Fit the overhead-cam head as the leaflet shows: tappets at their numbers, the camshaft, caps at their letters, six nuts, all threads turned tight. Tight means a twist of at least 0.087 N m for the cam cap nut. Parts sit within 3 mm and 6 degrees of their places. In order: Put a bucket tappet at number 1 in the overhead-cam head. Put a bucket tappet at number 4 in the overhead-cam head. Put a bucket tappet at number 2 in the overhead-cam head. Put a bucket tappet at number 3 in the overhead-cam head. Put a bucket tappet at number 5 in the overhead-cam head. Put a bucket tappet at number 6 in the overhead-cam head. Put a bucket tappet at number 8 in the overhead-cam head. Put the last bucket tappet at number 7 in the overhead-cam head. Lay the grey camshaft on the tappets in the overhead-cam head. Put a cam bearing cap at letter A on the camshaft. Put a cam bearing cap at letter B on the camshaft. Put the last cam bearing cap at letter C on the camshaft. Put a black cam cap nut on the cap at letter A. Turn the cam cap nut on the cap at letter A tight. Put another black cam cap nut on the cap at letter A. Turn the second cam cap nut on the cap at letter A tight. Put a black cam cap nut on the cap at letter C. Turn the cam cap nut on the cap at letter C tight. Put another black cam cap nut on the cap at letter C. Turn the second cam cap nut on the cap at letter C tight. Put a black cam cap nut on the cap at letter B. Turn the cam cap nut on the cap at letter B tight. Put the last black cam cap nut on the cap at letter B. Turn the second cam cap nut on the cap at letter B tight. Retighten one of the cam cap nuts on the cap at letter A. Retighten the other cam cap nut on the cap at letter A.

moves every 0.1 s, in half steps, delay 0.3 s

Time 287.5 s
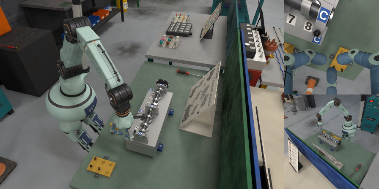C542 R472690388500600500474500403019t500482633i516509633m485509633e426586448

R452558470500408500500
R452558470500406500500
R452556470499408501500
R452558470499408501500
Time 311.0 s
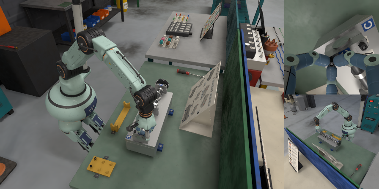C542 R499693393500600500485500599008t500488632i510506633m490506633e440597447

R499498499500620500500
R499498499500618500500t500506496i491494493m510495493
R500498500500618500500
R500498500500620500500
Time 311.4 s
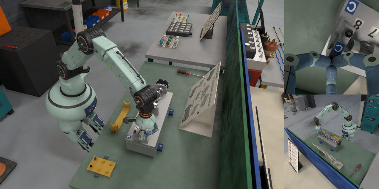C542 R499693393500600500559500580005t500489631i509506632m491505632e440597447

R500498500500620500500
R499498501500618500500
R499498501500620500500
R500498500500618500500
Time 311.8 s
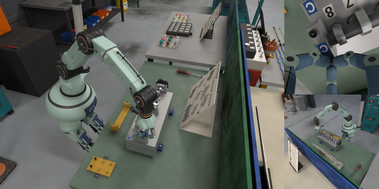C542 R499693393500600500600500505005t500489632i509506632m491505632e440597447

R500498500500620500500
R499498501500618500500
R500498500500620500500
R500498500500618500500
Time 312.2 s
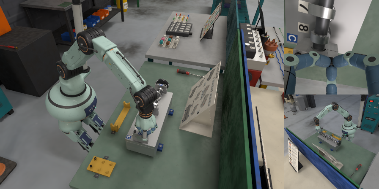C542 R499693393500600500567500426005t500489632i509505632m491505632e440597447

R500498500499618499500
R500498500499618499500
R500498500500620500500
R500498500500620500500
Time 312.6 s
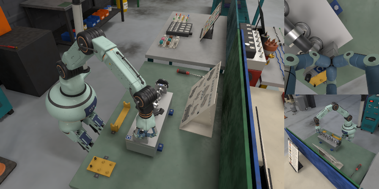C542 R499693393501600500495500400005t500489632i509505632m491505632e440597447

R500498500500620500500
R500496500500618500500
R500496500500618500500t500505497i493495495m508497495
R500498500500618500500t500502499i498498498m503499498
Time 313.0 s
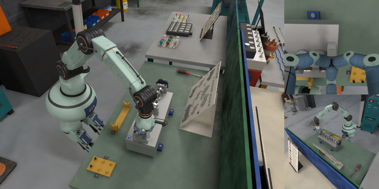C542 R499693393501600500413501451005t500489632i509505632m491505632e440597447

R500498500500610500500t500499500i501501500m499500500
R500498500500572500500t500497500i503502500m497501500
Rt500496499m497501499
Rm498501499
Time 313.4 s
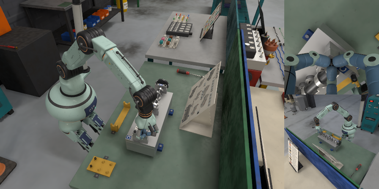C542 R499693393501600500406501534007t500488632i510506633m490506633e440597447

Rt500499500
Rt500500501i501501500m498501500
Rt500500501i501501500
R500500500500492500500i501501500
R500500500500450500500t500499500
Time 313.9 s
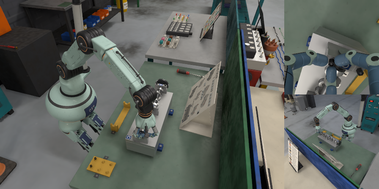C542 R499693393501600500410501544013t500485632i512507632m487507632e440597447

R500500500500406500500i501500500
R500500500500386500500
R500500500500384500500
R500500500500380500500
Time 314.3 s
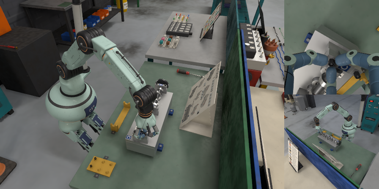C542 R499693393501600500400501509016t500484632i513508632m486508632e440597447

R500500500500380500500
R500500500500382500500
R500500500500380500500
R500500500500380500500
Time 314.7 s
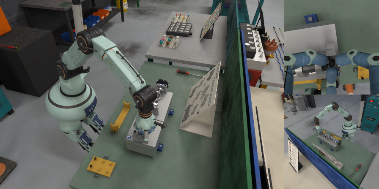C542 R499693393501600500430501429016t500484632i514508632m486508632e440597447

R500500500500382500500
R500500500500382500500
R500500500500382500500
R500500500500382500500
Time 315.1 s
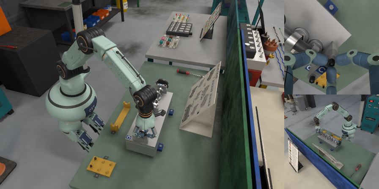C542 R499693393501600500501500400016t500484632i514508632m486508632e440597447

R500500500500382500500
R500500500500384500500
R500500500500380500500
R500500500499380501500
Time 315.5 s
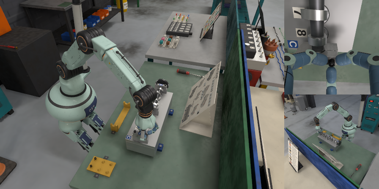C542 R499693393501600500584499446016t500484632i514508632m486508632e440597447

R500500500499380501500
R500500500500382500500
R500500500501382501500
R500500500500380500500
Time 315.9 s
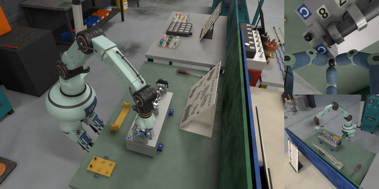C542 R499693393501600500595499532016t500484632i514508632m486508632e440597447

R500500500500380500500
R500500500500380500500
R500500500500392500500
R500500500500430500500
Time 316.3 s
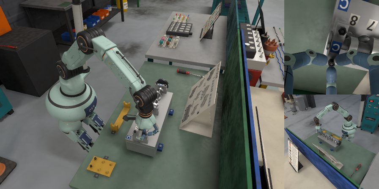C542 R499693393501600500535500594016t500484632i514508632m486508632e440597447

hold
R500500500500496500500
hold
hold
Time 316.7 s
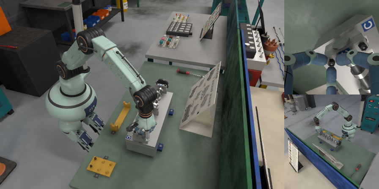C542 R499693393501600500483500599016t500484632i514508632m486508632e440597447

R500500500500478500500i499500500m501500500
R501500501500458500500t500505500i496498500m504498500
R501500501500470500500
Ri496497500m504498500
R500500500500498500500t500499500i496497500m504498500
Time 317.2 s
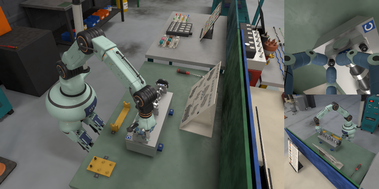C542 R499693393501600500472500596015t500484632i514508632m486508632e440597447

Rt500499500i500500499m504498500
R500500500t500503498i495497496m504498497
R500500500500508500500t500511493i487493489m512493489
R499500499500546500500t500513491i483490486m515492486
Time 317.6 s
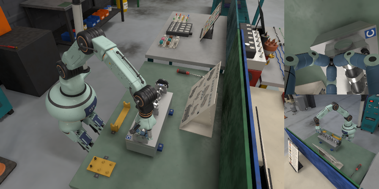C542 R499693393501600500463500593008t500487633i510506633m491505633e440597447

R500500500500586500500
R500498500500606500500i484491486m515491486
R500498500500612500500t500513490i482490483m517490484
R500498500500612500500t500515489i480489481m519489482
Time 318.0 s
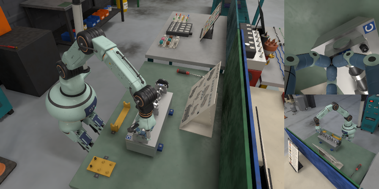C542 R499693393501600500495500600005t500489632i509505632m492505632e440597447

R500498500500610500500t500515488i479488480m520488480
R499498501500608500500
R499498501500608500500
R499498501500612500500
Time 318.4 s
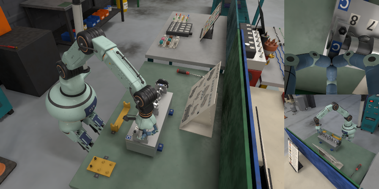C542 R499693393501600500571499571005t500489632i509505632m492505632e440597447

R499498501500612500500
R499498501500610500500
R499498501500610500500
R500498503500608500500
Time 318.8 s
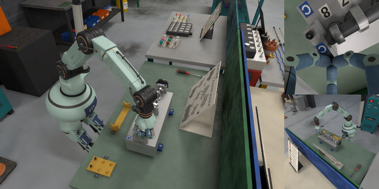C542 R499693393501600500600499507005t500489632i509505632m492505632e440597447

R500498503500608500500
R500498503500610500500
R500498503500610500500
R501498501500610500500
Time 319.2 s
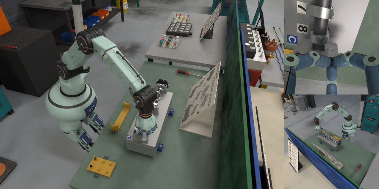C542 R499693393501600500565500424005t500489632i509505632m492505632e440597447

R501498501500610500500
R501498501500608500500i478489480m520488481
R501498501499610499500
R501498501499610499500
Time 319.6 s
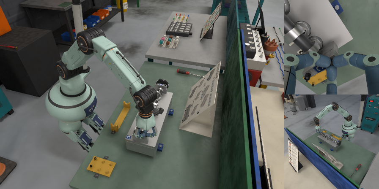C542 R499693393500600500488500401005t500489632i509505632m492505632e440597447

R501498501500610500500
R501498501500610500500
R501498501500608500500
R501498501500598500500
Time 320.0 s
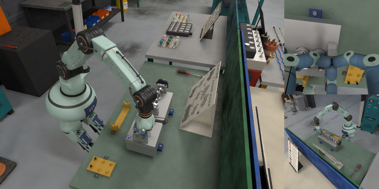C542 R499693393501600500420501441005t500490632i509505632m492505632e440597447

R500498500500582500500
R500498500500564500500
R500498500500552500500
R500498500500544500500
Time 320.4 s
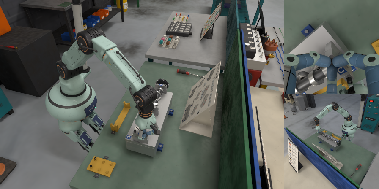C542 R499693393501600500400501508005t500490632i509505632m492505632e440597447

R500498500500536500500i477490478
R500498500500522500500
hold
hold
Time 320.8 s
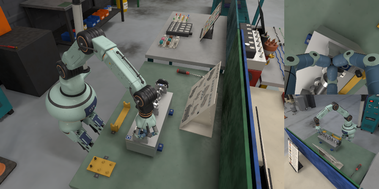C542 R499693393501600500407500538005t500489632i510505633m492506632e440597447

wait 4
Ri476491477m519486480
hold
hold
Rt500508494i486495490m510492491
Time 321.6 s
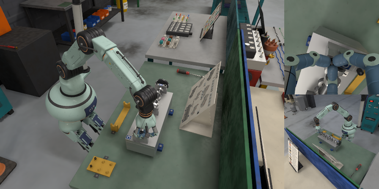C542 R499693393501600500410500543005t500489632i510505633m492506632e440597447

Rt500500501i499500500m501500500
Rt500498500i502501500m498501500
Rt500495500i504502500m496502500
Rt500495499i504502499m496502499
Ri503502500
R500500500t500499500i501502500m497501500
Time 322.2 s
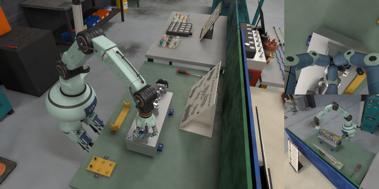C542 R499693393501600500410500544010t500487632i512506633m491508633e440597447

hold
hold
Rm499499500
hold
R500502500
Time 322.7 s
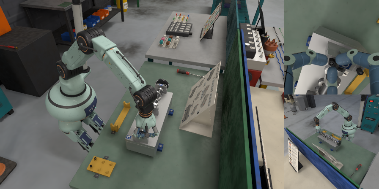C542 R499693393501600500410500544016t500484632i514508633m486509632e440597447

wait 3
R500498500500462500500t500501500i499500500m501500500
R500498500500424500500
R500500500500408500500
R500500500500408500500
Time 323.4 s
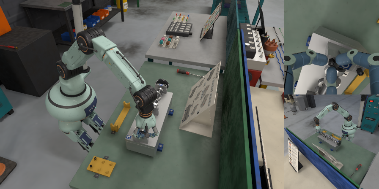C542 R499693393501600500409500541016t500484632i514508633m486508632e440597447

R500500500500408500500
R500500500500406500500
R500500500500408500500
R500500500500414500500t500504500i496497500m504497500
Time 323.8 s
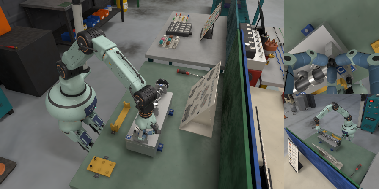C542 R499693393500600500403500474015t500485632i514508633m487508632e440597447

R500500500500446500500
R500500500500480500500t500504500i496497500m504497500
Rt500504500m504497500
Rt500502499i496498497m504498498
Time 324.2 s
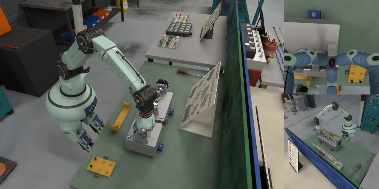C542 R499693393500600500438500422011t500487632i512507633m488507633e440597447

Rt500508494i487493489m512493490
Rt500513489i480489481m519489481
Rt500510492i484491486m515491486
Rt500511491i483490485m516491485
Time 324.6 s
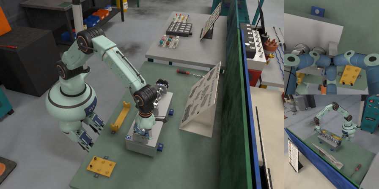C542 R499693393500600500441500419006t500489633i510506633m491505633e440597447

Rt500512490i481489483m518490483
Rt500514489i480488481m520489480
R500500500500502500500t500515488i479488480m521488479
R501500499500516500500
R501500499500528500500
R501500499500532500500
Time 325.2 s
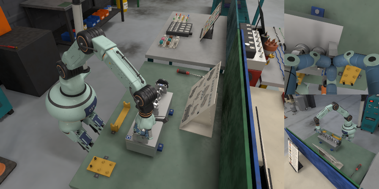C542 R499693393500600500440500420005t500490632i510506632m491505632e440597447

R501500499500530500500
R501500499500524500500
R501500499500520500500
R501500499500520500500
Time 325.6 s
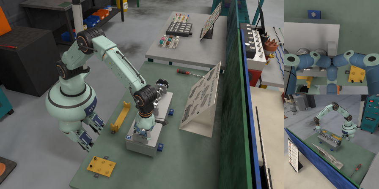C542 R499693393500600500424500434005t500490632i510505632m492506632e440597447

R501500499500520500500
R501500499500520500500
R501500499500518500500
R501500499500512500500
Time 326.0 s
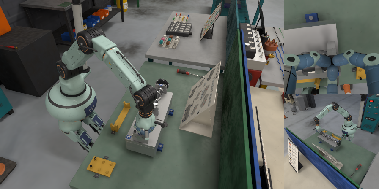C542 R499693393500600500416500446005t500490632i511504633m492507632e440597447

Rt500515487i476490479m519485478
hold
R501500499500502500500
hold
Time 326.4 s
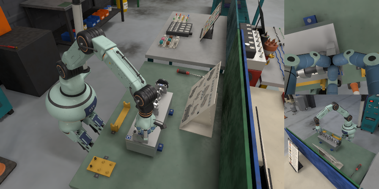C542 R499693393500600500412500453006t500490632i511504633m492507633e440597447

Rt500512490i481492485m515488484
Rt500504497i493497496m506495496
Rt500499500i501500500m499500500
Rt500497500i503502500m497502500
R500502500t500494500i505503500m495503500
Rt500494501i504504500m494502500
Rt500496500i501503500m496500500
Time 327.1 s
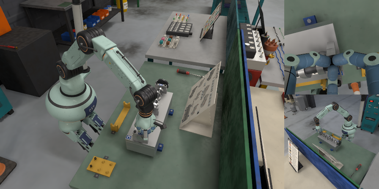C542 R499692393500600500411500454008t500489632i512504633m491508633e440597447

Rt500499500
hold
R500498500
R497484500500496500500
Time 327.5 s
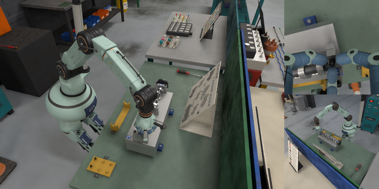C542 R499693393500600500411500454018t500483632i515508633m486509633e440597447

R490468498500488500500t500499500i501501500m499500500
R468464494500466500500
R445470493500440500500
R431476492500422500500
R425488492500414500500
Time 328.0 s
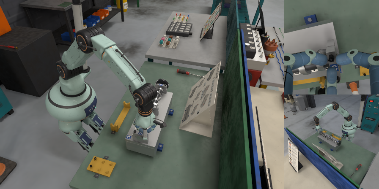C542 R497688393500600500415500447018t500483632i515509633m485509633e437594448

R424510490501410501500
R426532489501408501500
R428550489501408501500
R430558491501410501500
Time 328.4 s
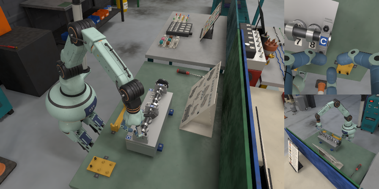C542 R482685391501600499459500409019t500482632i516509633m485509633e428587450

R428564492499408501500
R428564492499408501500
R428564492500408500500
R428564492501406501500
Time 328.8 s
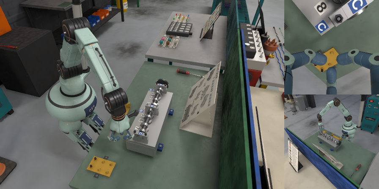C542 R466696388501600500525500403019t500482632i516509633m485509633e425586448

R428564492500408500500
R431562492500410500500
R430564491500408500500
R433560491499412501500
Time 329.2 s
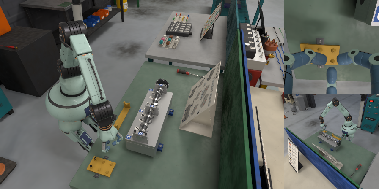C542 R453708386501600500576500435019t500482632i516509633m485509633e423588443

R446546494499432501500
R463532498499452501500
R482516498500474500500
R494506500
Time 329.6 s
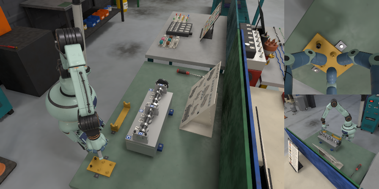C542 R436723384501600500600499503019t500482632i516509633m485509633e419593434

hold
hold
R499516499
R497530497
